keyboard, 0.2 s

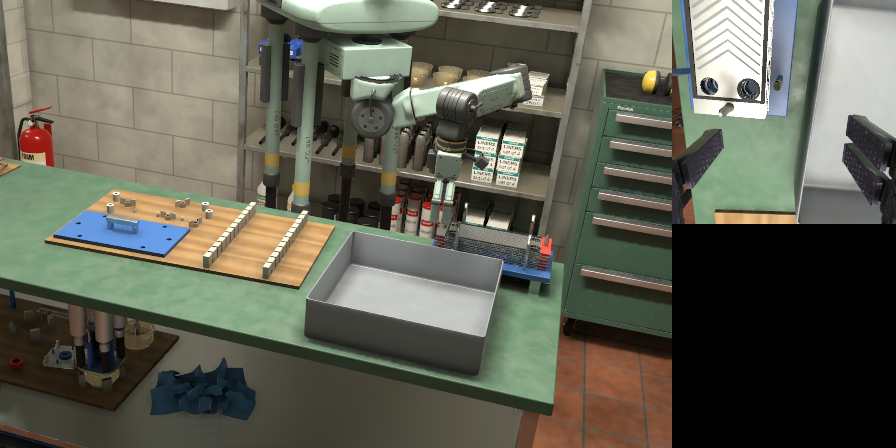R 292 705 1650, 0 100 1, -21 1 -98, 105. Base. Camera 870, 3 42 91, 100 -7 0

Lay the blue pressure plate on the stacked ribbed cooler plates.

> a22 r2 s1 e5 x40
